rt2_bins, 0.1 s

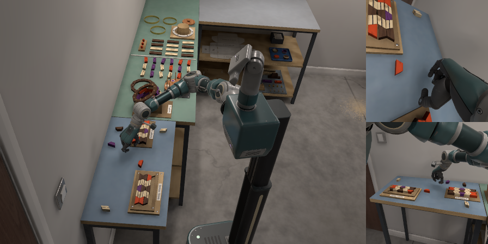R 498 -298 52, -5 -7 -100, 81 58 -8, 19, tips 17 23 107, 17 71 107, 7 43 74, -10 41 64, -21 39 59. Base. Camera 570 1023 1433, -18 -72 -67, -98 20 5

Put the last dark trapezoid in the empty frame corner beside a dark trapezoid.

0 132 109 128 122 126 149 203 128 128 128 128 128 128 128 128 128 128 128 128 128 128 128 128 128 128
